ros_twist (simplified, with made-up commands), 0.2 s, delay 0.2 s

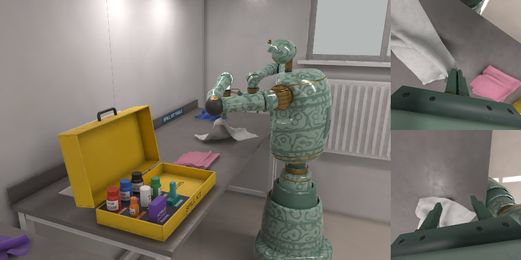R 349 -245 129, 1 0 -100, -99 -16 0, 68. L 396 137 175, 0 0 -100, -28 96 0, 2. Base. Camera -252 1864 667, 41 -86 -30, -90 -43 -1

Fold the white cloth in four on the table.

right_twist: {linear: {x: 0.005, y: 0.084, z: -0.007}, angular: {x: 0.00, y: 0.00, z: 0.00}}
right_gripper: {position: 0.068}
left_twist: {linear: {x: -0.017, y: 0.066, z: -0.018}, angular: {x: 0.01, y: 0.02, z: -0.03}}
left_gripper: {position: 0.001}
cmd_vel: {linear: {x: 0.000, y: 0.000}, angular: {z: 0.00}}
